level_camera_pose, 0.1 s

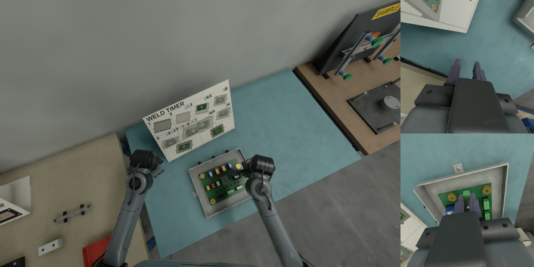R 221 786 102, 1 100 0, 36 0 -93, 14. L -203 777 121, 0 100 0, 65 0 -76, 32. Base. Camera 1714, 0 93 36, 100 0 0
R555696276501600500536500407014 L449694280500600500565500424032 B500500500

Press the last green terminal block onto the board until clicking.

R545696267500600500537500407007
